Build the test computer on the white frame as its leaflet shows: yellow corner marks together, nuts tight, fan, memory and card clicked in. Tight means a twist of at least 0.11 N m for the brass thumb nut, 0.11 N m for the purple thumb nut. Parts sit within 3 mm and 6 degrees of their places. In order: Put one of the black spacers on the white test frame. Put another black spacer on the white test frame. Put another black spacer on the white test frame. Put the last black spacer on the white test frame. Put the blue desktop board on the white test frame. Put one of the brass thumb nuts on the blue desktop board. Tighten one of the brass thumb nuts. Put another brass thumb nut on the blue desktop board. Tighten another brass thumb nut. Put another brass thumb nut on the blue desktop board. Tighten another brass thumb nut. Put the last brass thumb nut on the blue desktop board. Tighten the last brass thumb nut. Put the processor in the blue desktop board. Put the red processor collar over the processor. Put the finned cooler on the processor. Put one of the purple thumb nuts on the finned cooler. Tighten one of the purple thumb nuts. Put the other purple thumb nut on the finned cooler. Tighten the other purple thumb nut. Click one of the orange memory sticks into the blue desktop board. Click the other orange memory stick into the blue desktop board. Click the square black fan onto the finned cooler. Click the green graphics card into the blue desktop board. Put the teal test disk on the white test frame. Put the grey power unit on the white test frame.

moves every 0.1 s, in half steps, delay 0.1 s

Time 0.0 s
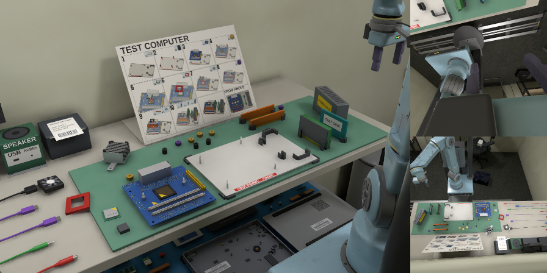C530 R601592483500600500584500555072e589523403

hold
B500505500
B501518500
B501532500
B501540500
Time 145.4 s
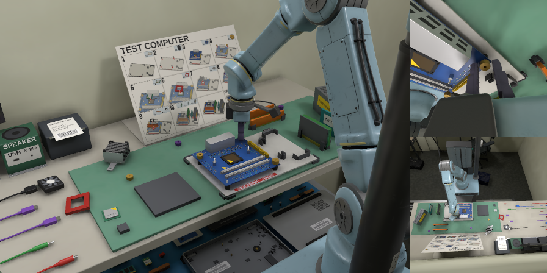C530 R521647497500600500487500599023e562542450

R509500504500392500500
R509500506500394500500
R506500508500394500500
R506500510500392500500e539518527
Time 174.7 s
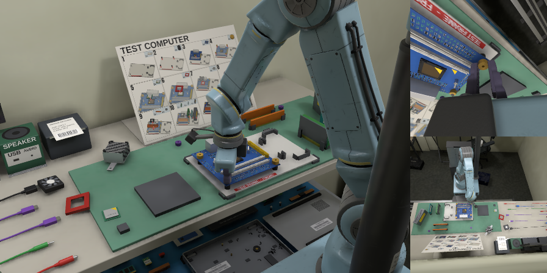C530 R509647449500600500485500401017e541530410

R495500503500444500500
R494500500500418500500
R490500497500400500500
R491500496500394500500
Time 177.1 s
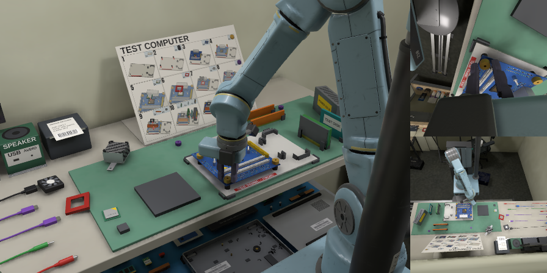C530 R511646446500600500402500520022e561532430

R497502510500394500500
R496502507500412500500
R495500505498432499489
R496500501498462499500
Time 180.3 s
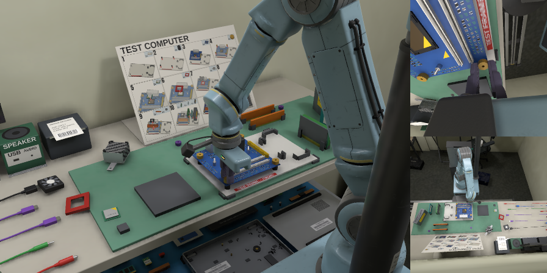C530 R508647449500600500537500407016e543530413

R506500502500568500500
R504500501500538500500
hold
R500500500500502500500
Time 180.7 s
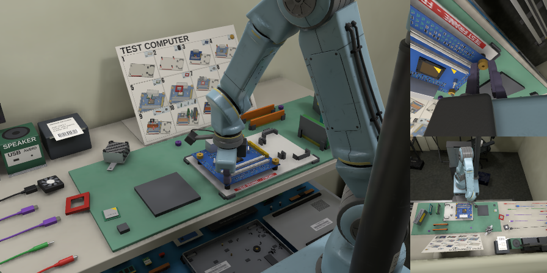C530 R509647449500600501486501401016e541530410

hold
hold
R501500502500500500510
R501500504500496500506
R498500506500472500500
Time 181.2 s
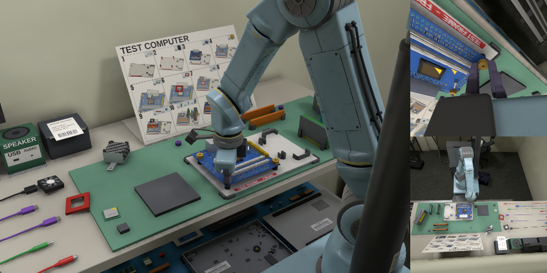C530 R509647450500600501485501401019e541530411

R495500503500444500500
R492500500500416500500
R490500497500400500500
R491500494500394500500
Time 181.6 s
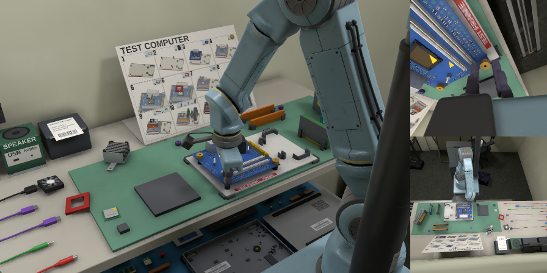C530 R508647450500600500534500406022e542530413

R492500492500390500500
R494500492500392500500
R494500492500390500500
R496500491500390500500
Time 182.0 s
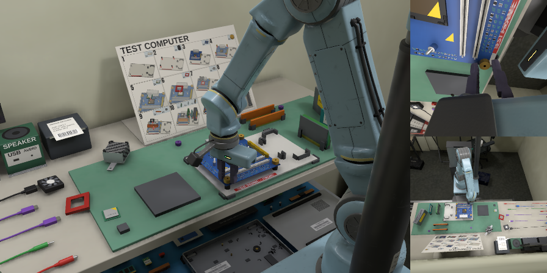C530 R506647448500600500592500462022e545530416

R501500490500394500500
R503500488500392500500
R505500489500392500500
R504500491500392500500
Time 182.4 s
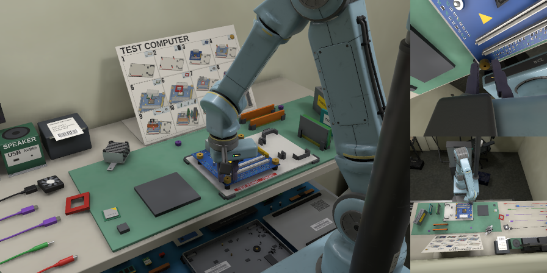C530 R506647446499600500594500533022e547530418

R506500493500390500500e521500516
R510500494500390500500e523500516
R511500497500392500500e519500513
R509500498500394500500e517500513
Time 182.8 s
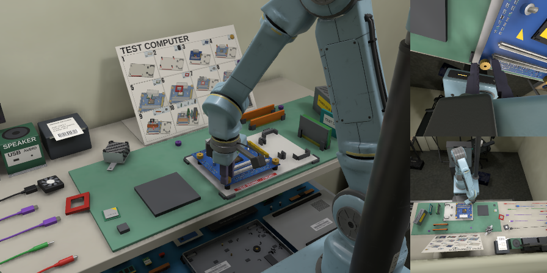C530 R508647444500600500529500596022e552530421

R510500501500394500500e519500515
R512500503500394500500e520502518
R509500504500392500500
R507500506500390500500
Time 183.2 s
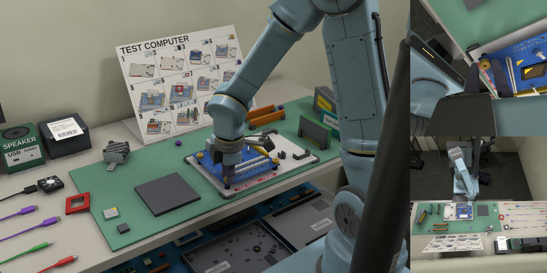C530 R510647445500600500449500586022e557530425

R506500508499392502500
R506500510500392500500
R503500511500392500500
R499500510500392500500
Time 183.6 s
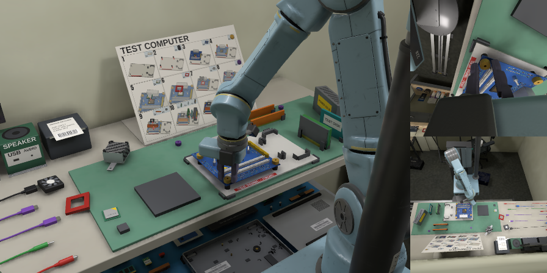C530 R511647446499600500402499521022e561532430

R499502510500394500500
R496500507500412500500
R495500505498430499489
R496500501498462499500
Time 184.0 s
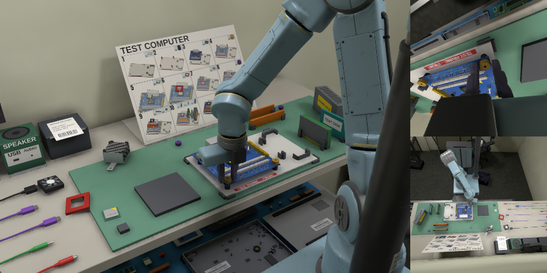C530 R511646448499600500414499450022e565534437

R498500499500492500500
R502500499500528500500
R503500497500558500500
R503500495500584500493
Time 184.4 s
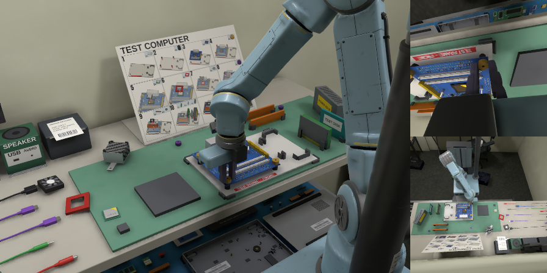C530 R510647448499600499412499453016e564534435

R502500492500600500500
R502500492500608500500
R500500492500610500500
R498500493501608498500
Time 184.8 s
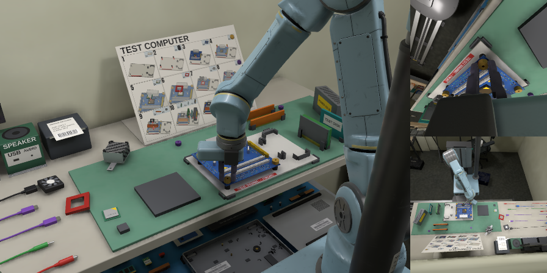C530 R511647447499600499403499526016e559531429

R496500493501610498500
R495500495500610500500
R495500495500608500500
R493500496500608500500
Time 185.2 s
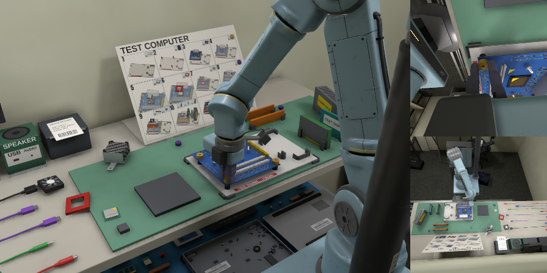C530 R510647445499600500455500589016e555530424

R492500498500608500500
R492500500500608500500
R493500502500608500500
R493500502500610500500
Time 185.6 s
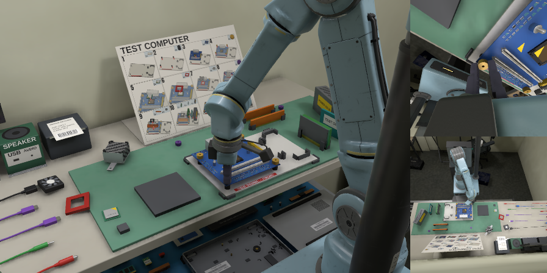C530 R508647445499600500536500593016e551530420

R493500504498606499500
R495500505498608499500
R496500507500608500500
R498500508500610500500
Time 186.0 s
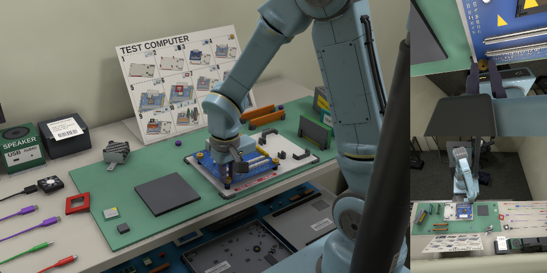C530 R507647446500600500593500536016e547530417

R498500508500608500500
R500500508500608500500
R502500507500606500500
R504500507500610500500
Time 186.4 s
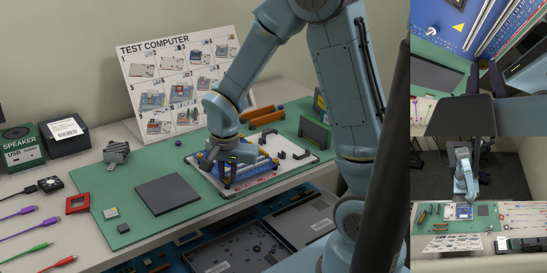C530 R507647448500600500590500456016e544530415

R505500505500610500500
R505500505500608500500
R507500504500604500500
R506500502500590500500
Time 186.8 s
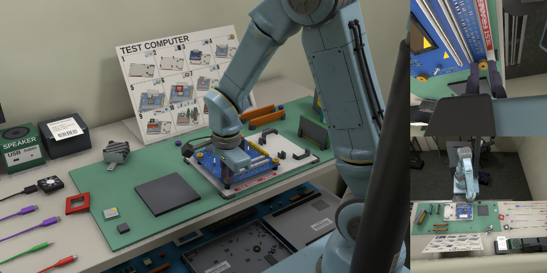C530 R508647449500600500537500407016e542530413

R506500502502570501500
R502500501502538501500
R502500501500512500500
hold
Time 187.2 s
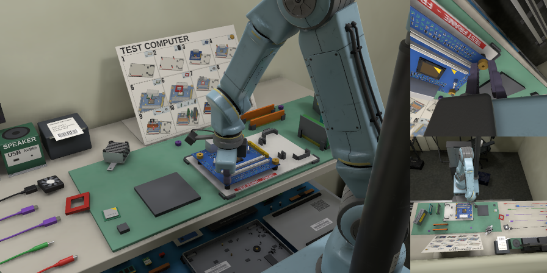C530 R509647449500600501485501401016e541531410

hold
R499500502500500500510
R499500504500494500506
R499500504500470500500
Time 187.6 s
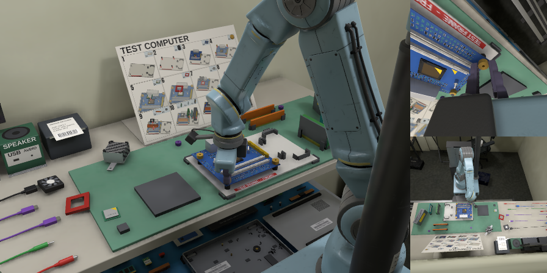C530 R509647450500600501487501401025e541531410

R495500503500444500500
R492500500500418500500
R490500497500398500500
R491500496500390500500
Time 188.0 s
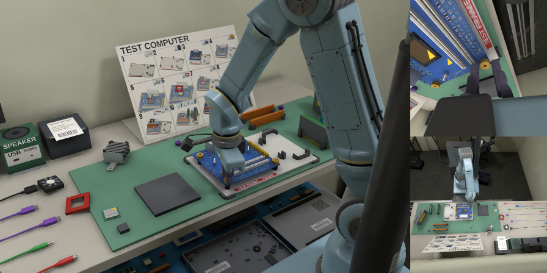C530 R508647450500600501534501406022e542531412

R493500494500390500500
R494500492500392500500
R494500490500390500500
R497500489500392500500
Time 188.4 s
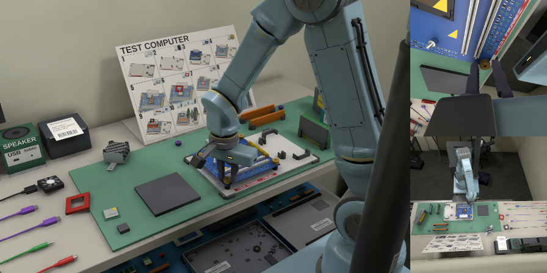C530 R506647448499600500593501463022e544530415

R501500490500392500500
R503500490501390498500
R504500491501390498500e519498515
R507500489500390500500
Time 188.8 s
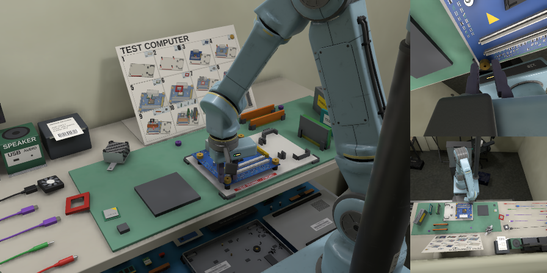C530 R506647446500600500584500554022e548530419

R508500492499392502500
R508500494500392500500
R509500498500390500500
R511500499500390500500
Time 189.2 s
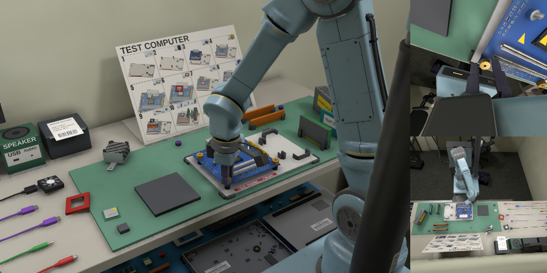C530 R508647444500600500526500596022e551530421

R510500501500392500500
R510500503500390500500
R509500504500390500500
R509500506500392500500
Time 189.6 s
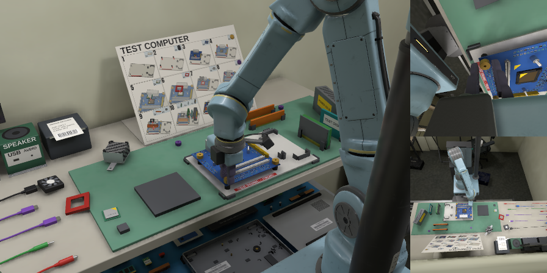C530 R510647445500600500438500578022e556530425

R506500508500392500500e525506529
R504502509500408500500
R500500508500430500489
R497500503500462500500
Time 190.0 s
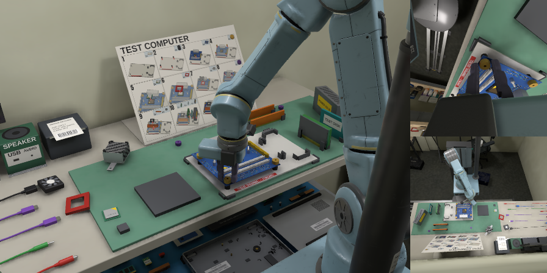C530 R511647446499600500402499520019e560532430

R498500501500492500500
R501500498500528500500
R499500496500558500500
R500500494500586500493
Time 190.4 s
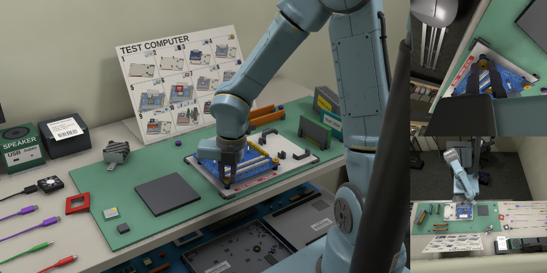C530 R511647446499600500404499529016e560532430

R498500493500606500500
R495500495500610500500
R495500495500612500500
R493500496500612500500
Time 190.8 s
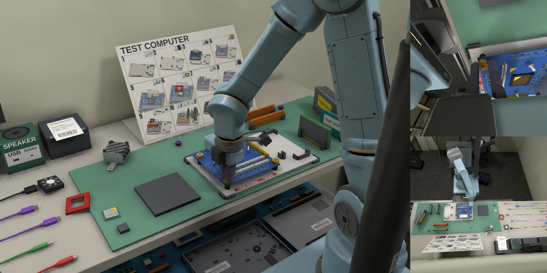C530 R510647445499600500452500588016e556531425

R492500498500612500500
R492500500500612500500
R494500500500612500500
R493500502500610500500
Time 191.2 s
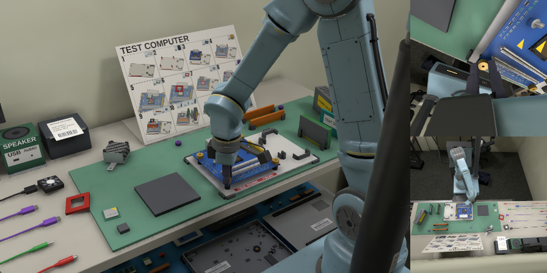C530 R508647445499600500535500594016e552530421

R495500505500612500500
R495500505500612500500
R497500505500608500500
R498500506499590502500
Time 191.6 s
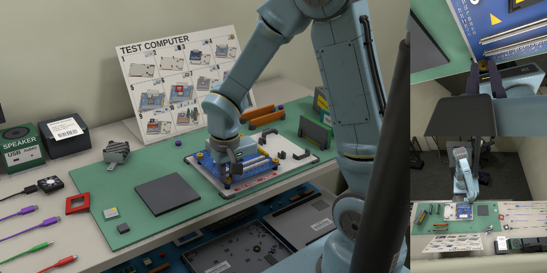C530 R507647447500600501597500526016e547530418

R499500504499572502500
R499500502500546500500
R499500502500524500500
R500500500500514500500
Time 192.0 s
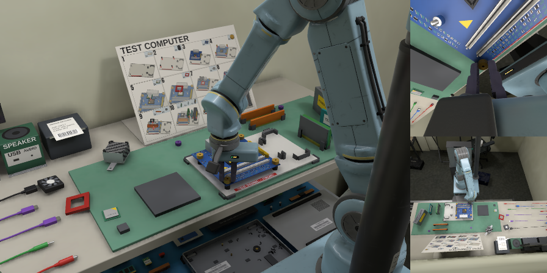C530 R507647448500600501599500488016e546530416

R500500500498512499500
R500500500498512499500
R500500500500514500500
R500500500500514500500
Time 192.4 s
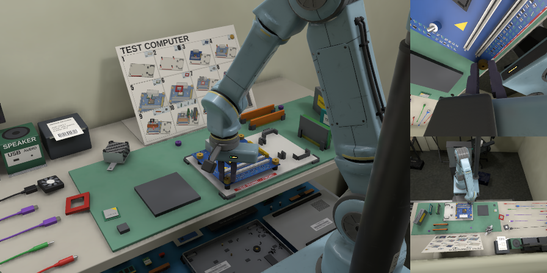C530 R507647448500600500598500478016e546530416

R500500500500512500500
R500500500500512500500
R500500500500498500500
hold
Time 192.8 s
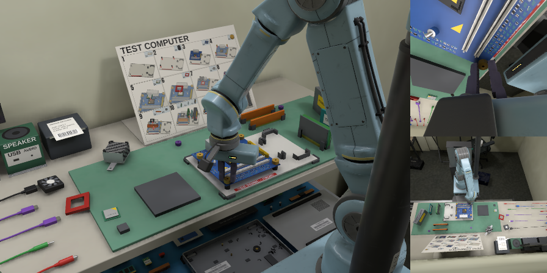C530 R507647448500600500596500472016e546530416

hold
hold
hold
R499500502500518500500
R501500502500534500500
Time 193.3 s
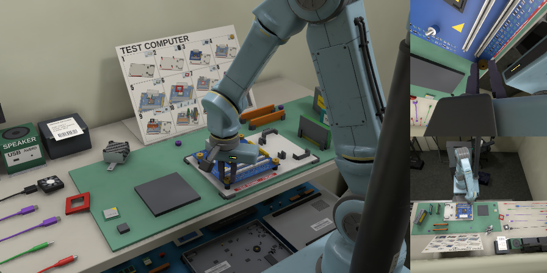C530 R507647448500600500595500470016e545530416

R499500502500526500500
R500500500
R500500500500504500500
hold
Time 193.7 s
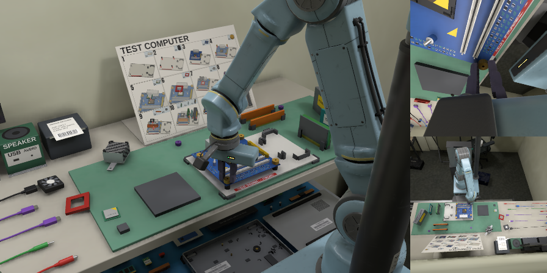C530 R507647448500600500591500459016e545530416

hold
R500500500500500500510
R500500500500500500507
hold
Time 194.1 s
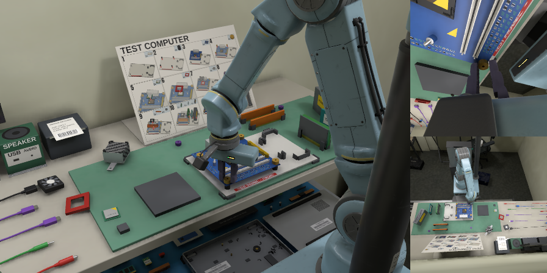C530 R507647448500600500591500459023e545530416

hold
hold
R498500499
R498500501
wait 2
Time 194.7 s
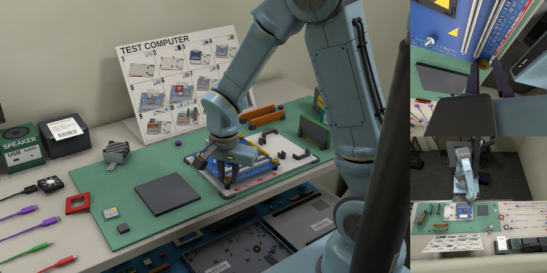C530 R507647448500600500591500459023e545530416

hold
R500484500
R492470498500498500510
R460472486500486500500
R422484475500474500500
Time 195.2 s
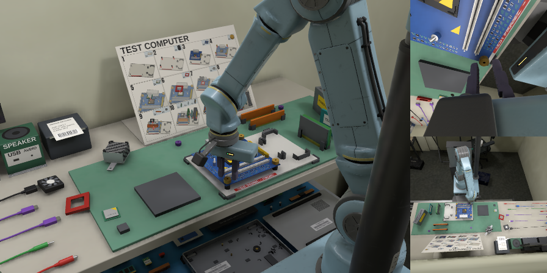C530 R505643448500600500592500461027e546530413

R399496468500466500500
R388504463500460500500
R382510461500460500500
R384510462499460502500
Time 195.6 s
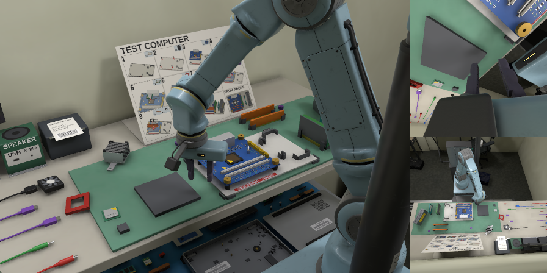C530 R482642440500600500599500487033e533535415

R384510462499460502500
R384510462500460500500
R382512461500460500500
R390512463499462502500
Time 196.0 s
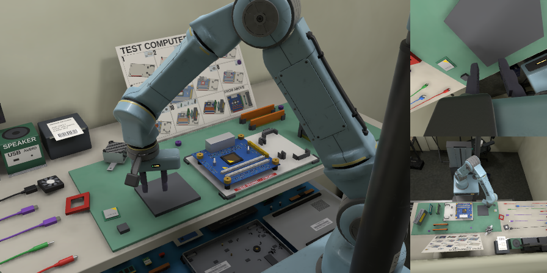C530 R459644432500600500599500515033e521541416

R407516468499468502500
R432520476499476502500
R462518488499486502500
R488514497
